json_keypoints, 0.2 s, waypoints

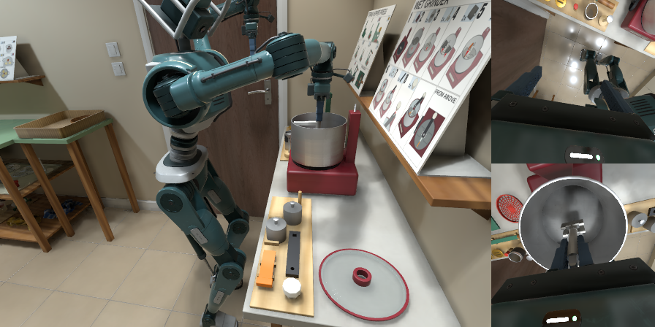R 472 -9 267, -2 0 -100, -12 -99 1, 17. L 232 346 463, 0 0 -100, 0 -100 0, 110. Base. Camera 306 -905 551, -11 88 -45, 99 8 -7
{"right": {"points": [473.7, -8.8, 387.4, 473.8, 9.3, 267.3, 469.5, -27.5, 267.5]}, "left": {"points": [232.3, 346.2, 583.4, 232.5, 281.1, 463.4, 232.4, 411.1, 463.4]}, "base": [0.0, 0.0, 0.000]}

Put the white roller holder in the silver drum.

{"right": {"points": [473.5, -8.1, 374.4, 472.8, 0.9, 254.3, 470.4, -19.0, 254.5]}, "left": {"points": [232.2, 346.1, 583.8, 232.4, 281.1, 463.8, 232.3, 411.1, 463.8]}, "base": [-0.1, -0.2, 0.000]}
